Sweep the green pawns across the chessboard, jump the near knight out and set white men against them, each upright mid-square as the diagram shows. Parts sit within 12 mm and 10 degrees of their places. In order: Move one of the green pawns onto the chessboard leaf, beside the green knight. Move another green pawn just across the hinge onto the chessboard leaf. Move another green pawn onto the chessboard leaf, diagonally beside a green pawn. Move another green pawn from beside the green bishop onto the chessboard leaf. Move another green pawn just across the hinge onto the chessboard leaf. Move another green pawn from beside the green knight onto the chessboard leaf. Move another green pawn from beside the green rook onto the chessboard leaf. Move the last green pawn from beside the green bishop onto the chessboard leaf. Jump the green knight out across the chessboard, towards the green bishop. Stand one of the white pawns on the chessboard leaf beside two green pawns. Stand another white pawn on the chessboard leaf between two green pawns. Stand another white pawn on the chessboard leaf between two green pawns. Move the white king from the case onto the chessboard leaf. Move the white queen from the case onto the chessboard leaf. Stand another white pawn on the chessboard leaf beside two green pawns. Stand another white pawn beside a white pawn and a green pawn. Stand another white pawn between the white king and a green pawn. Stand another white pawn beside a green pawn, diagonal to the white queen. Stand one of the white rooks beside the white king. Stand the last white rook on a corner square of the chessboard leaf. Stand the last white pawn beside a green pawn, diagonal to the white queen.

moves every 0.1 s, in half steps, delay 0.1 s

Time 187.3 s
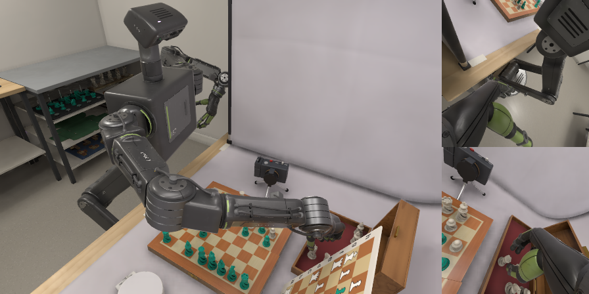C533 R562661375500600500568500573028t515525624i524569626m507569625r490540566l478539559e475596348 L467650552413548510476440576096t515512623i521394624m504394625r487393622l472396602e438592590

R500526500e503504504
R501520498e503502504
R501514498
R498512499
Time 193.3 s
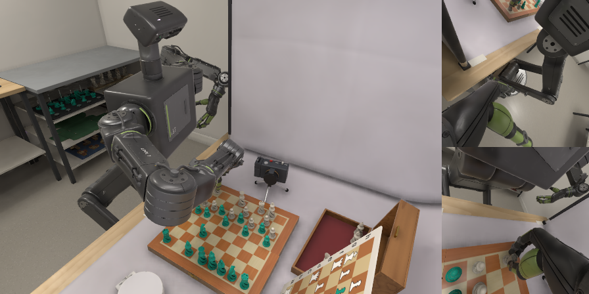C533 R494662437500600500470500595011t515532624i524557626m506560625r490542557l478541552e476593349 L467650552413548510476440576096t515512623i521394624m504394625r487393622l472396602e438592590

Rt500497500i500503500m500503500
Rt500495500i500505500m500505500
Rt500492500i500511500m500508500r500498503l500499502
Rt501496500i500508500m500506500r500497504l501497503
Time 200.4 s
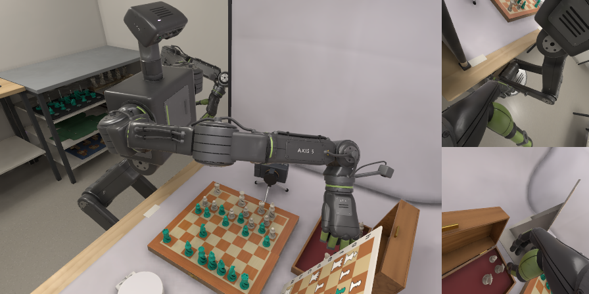C533 R569645356499600500484500401022t515528624i524565625m506565625r490540567l479539559e498581374 L467650552413548510476440576096t515512623i521394624m504394625r487393622l472396602e438592590

R510570485498514499500
R503554493
R499528497
R498508499501500498500
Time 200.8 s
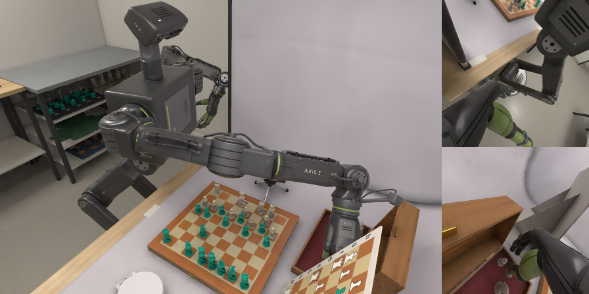C533 R572659353499600500473500404022t515528624i524565625m506565625r490540567l479539559e504594382 L467650552413548510476440576096t515512623i521394624m504394625r487393622l472396602e438592590

hold
hold
hold
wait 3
R496500498
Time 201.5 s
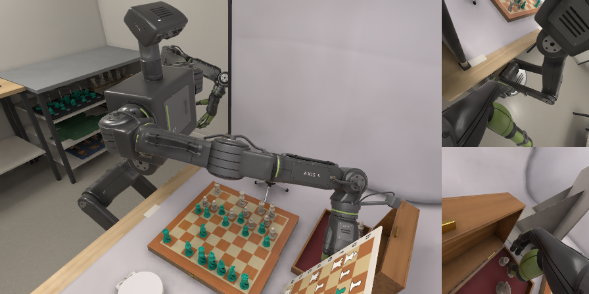C533 R572660353500600500473500404022t515528624i524565625m506565625r490540567l479539559e504594382 L467650552413548510476440576096t515512623i521394624m504394625r487393622l472396602e438592590

hold
hold
hold
R498510499
R497524501
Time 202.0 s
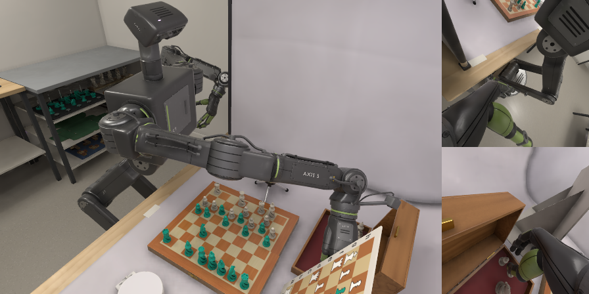C533 R572660353500600500473500404022t515528624i524565625m506565625r490540567l479539559e503594381 L467650552413548510476440576096t515512623i521394624m504394625r487393622l472396602e438592590

R497530501
R498526499
R498520499
R498516499
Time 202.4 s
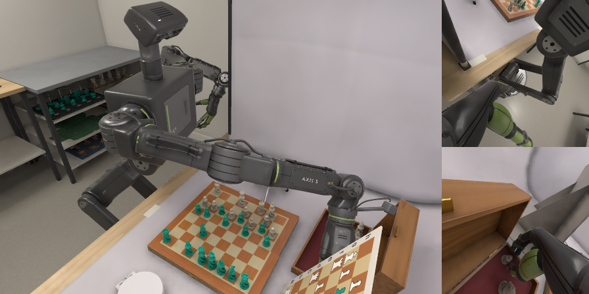C533 R571665354500600500472500404022t515528624i524565625m506565625r490540567l479539559e504598382 L467650552413548510476440576096t515512623i521394624m504394625r487393622l472396602e438592590

R500508500
hold
hold
Rt500504500i500496500m500496500
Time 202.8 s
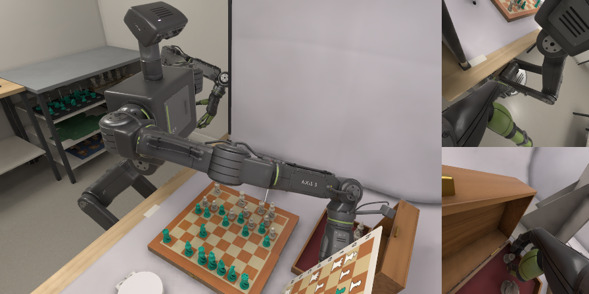C533 R571668354500600500473500404022t515528624i524565625m506565625r490540567l479539559e504599382 L467650552413548510476440576096t515512623i521394624m504394625r487393622l472396602e438592590

hold
Rt500504500i500496500m500495500
Rt500504500i500496500m500495500
Ri500496500m500495500
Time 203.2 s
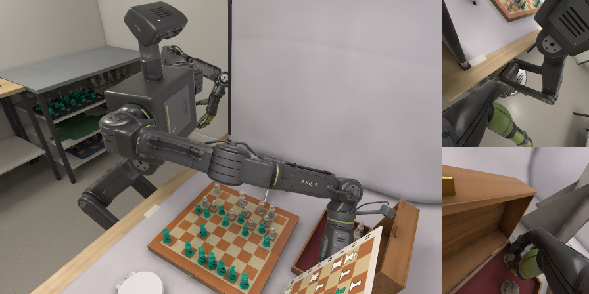C533 R571668354500600500473500404013t515532624i524561625m506560625r490540567l479539559e504599382 L467650552413548510476440576096t515512623i521394624m504394625r487393622l472396602e438592590

Rt500504500i500496500m500495500
Rt500504500i500496500m500495500
Rt499500500m500495500
Rt500501500i500499500m500499500
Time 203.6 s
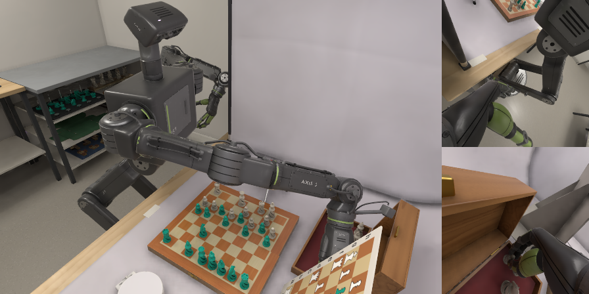C533 R571668354500600500473500404006t515535625i524557626m506554625r490540567l479539559e504599382 L467650552413548510476440576096t515512623i521394624m504394625r487393622l472396602e438592590

Rt500506498i499498499m500499499r500500498l500500499
R498498499t501508498r500500497l500500497
R498484499t500508498i499497499m500498499r500500497
R499468497r500500497l501500498
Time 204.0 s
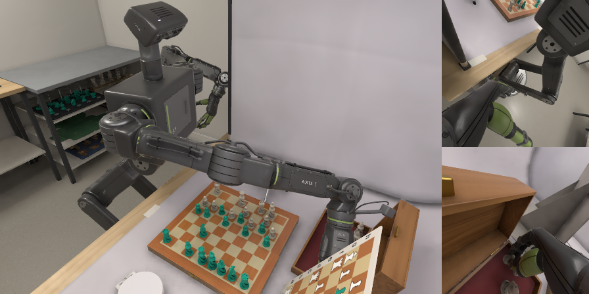C533 R571667354500600500473500404004t515536624i524557625m506554625r490540564l479539557e504599382 L467650552413548510476440576096t515512623i521394624m504394625r487393622l472396602e438592590

R499444497i499496499m500497499r500500497l501501498
R495428502m500496498r500500497l500500498
R481418517500494500500
R463422536500488500500t501506498r500501498l500501498
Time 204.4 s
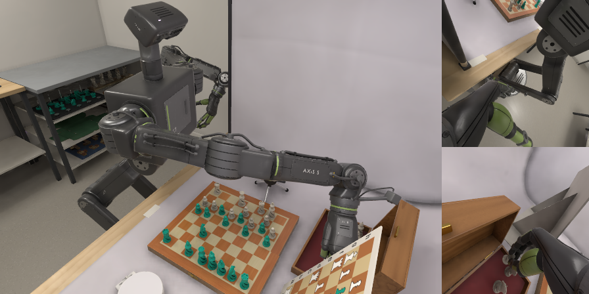C533 R571655354500600500473500404004t515537624i523557626m507554626r490540561l479540555e503592379 L467650552413548510476440576096t515512623i521394624m504394625r487393622l472396602e438592590

R445434549500482500500i500495498m499496498r500501498
R433454561500476500500e450436447
R427472569500474500500r500501498l500500499e452446457
R424484572502474501500e458458467
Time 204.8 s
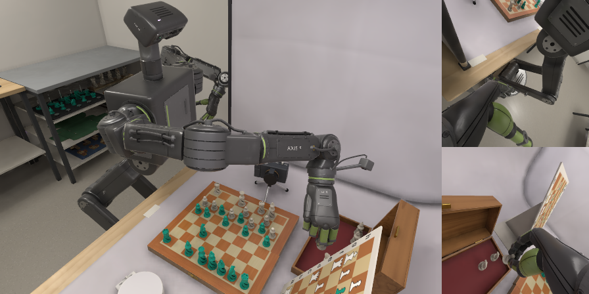C533 R559643366501600499488499401002t515537624i524557625m506552624r490541559l479541553e493577367 L467650552413548510476440576096t515512623i521394624m504394625r487393622l472396602e438592590

R424492572501474503500m501500500
R426498571501474503500
R425504573501474503500
R424506572502474501500
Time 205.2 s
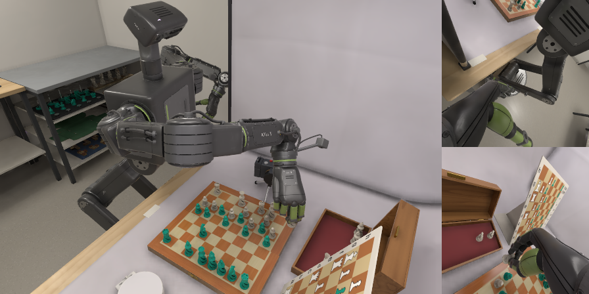C533 R543641382501600499507499400002t515538624i525557625m507552624r490542557l478541552e485570361 L467650552413548510476440576096t515512623i521394624m504394625r487393622l472396602e438592590

R426510571502474501500e492488498
R426514571501474503500e501488507
R426518571501474503500e511494514
R426522571501474503500e518500518
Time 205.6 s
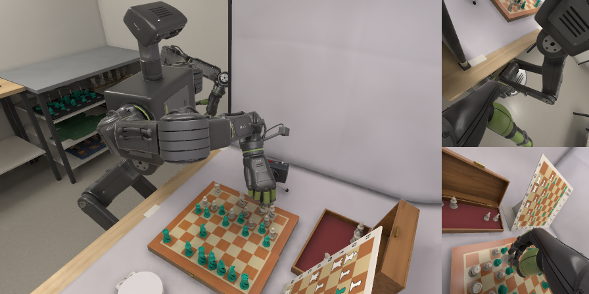C533 R527643397501600499526499404002t516538624i525557625m507552624r490542557l478541552e483568361 L467650552413548510476440576096t515512623i521394624m504394625r487393622l472396602e438592590

R426526571501474503500e529506527
R430528568502474501500e535510534
R435532562502476501500e540514541
R443538555501480503500
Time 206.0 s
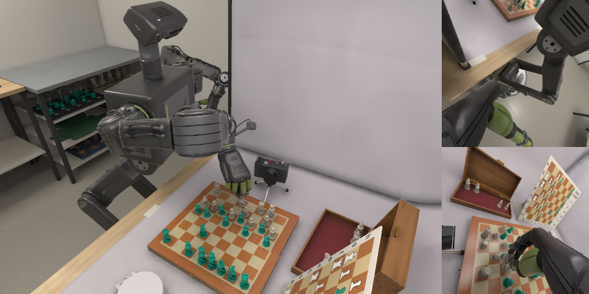C533 R511648412501600500545499410002t516538624i525557625m507552624r490542557l478541552e489568366 L467650552413548510476440576096t515512623i521394624m504394625r487393622l472396602e438592590

R460540538501486503500
R476538522502492501500
R489524508502496501500
hold
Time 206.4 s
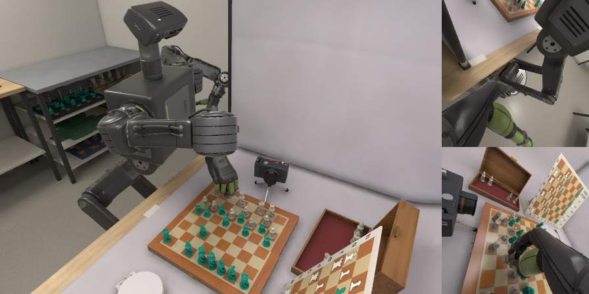C533 R503656420500600500553500415002t516538624i525557625m507552624r490542557l478541552e497574375 L467650552413548510476440576096t515512623i521394624m504394625r487393622l472396602e438592590

hold
hold
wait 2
R504500497
hold
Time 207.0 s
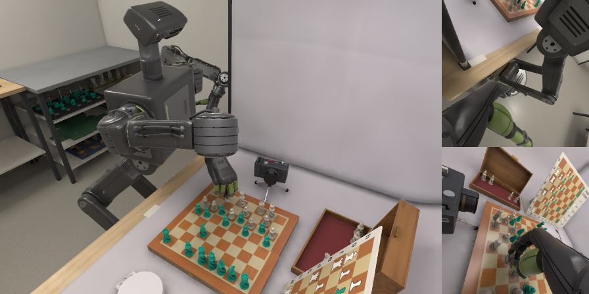C533 R503657420500600500553500415002t516538624i525557625m507552624r490542557l478541552e497575375 L467650552413548510476440576096t515512623i521394624m504394625r487393622l472396602e438592590

hold
hold
R499512497
R500522496
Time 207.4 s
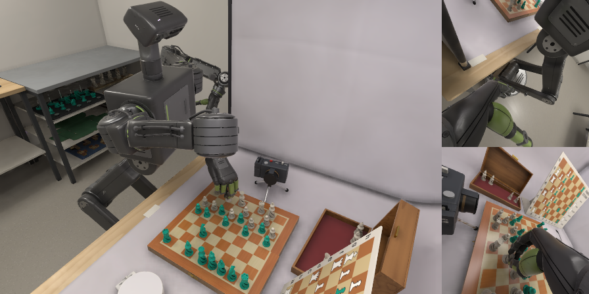C533 R504657420500600500553500415002t516538624i525557625m507552624r490542557l478541552e497575375 L467650552413548510476440576096t515512623i521394624m504394625r487393622l472396602e438592590

R500526496
R502524496t502506498i498494498m500501500r499501500
R501518498
R501510498t501504499i498496499
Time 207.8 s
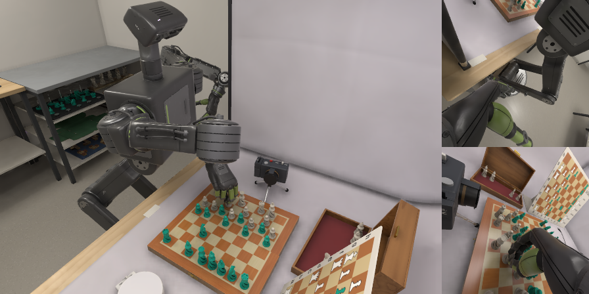C533 R503662420500600500553500415001t516538624i525557625m507552624r490542557l478541552e499579375 L467650552413548510476440576096t515512623i521394624m504394625r487393622l472396602e438592590

Rt500501500i500498500m500500501r501500500
R499504497t500499500i500501500m500501500r501499500
Rt500497500i501503500m500504500
Rt500495500i500506500m500506500
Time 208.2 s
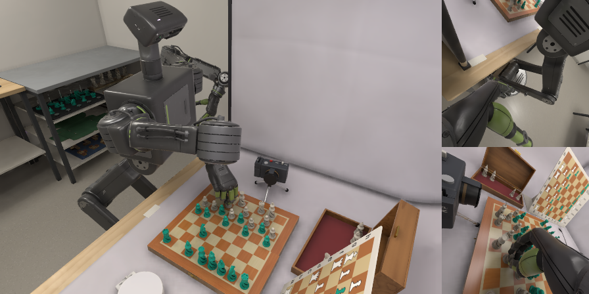C533 R504663420500600500553500415003t516536624i525557625m506552624r491542558l478541552e499580376 L467650552413548510476440576096t515512623i521394624m504394625r487393622l472396602e438592590

Rt500490500i500510500m500514501r500499503l500500502
Ri500509500m500511501r500498503l500499503
Rt499497500i499503500m500506501r499499506
Ri499499500
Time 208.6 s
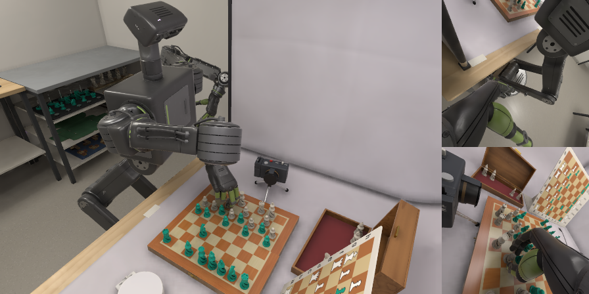C533 R503664420500600500553500415024t516527624i525567625m506565625r491540561l478540555e499580376 L467650552413548510476440576096t515512623i521394624m504394625r487393622l472396602e438592590

Rl500500502
Rr500500502
Rr500500502
Rl501500502
R501496498
R501478498
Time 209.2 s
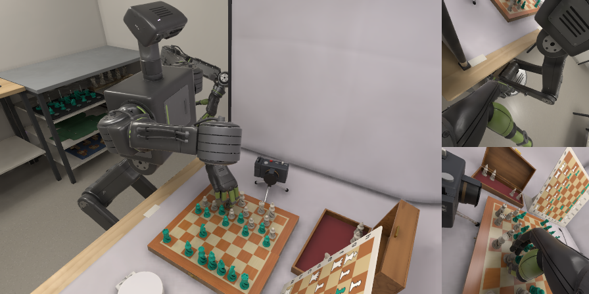C533 R503663420500600500553500415022t515528624i524565625m506565626r490540566l478540557e499580376 L467650552413548510476440576096t515512623i521394624m504394625r487393622l472396602e438592590

R502454496t500494500i500506500m500506500l500500501e487462496
R505434489500502500500t500486500i500514500m500514500e474444485
R511422481498502499500l500499501
R521420470499504497500
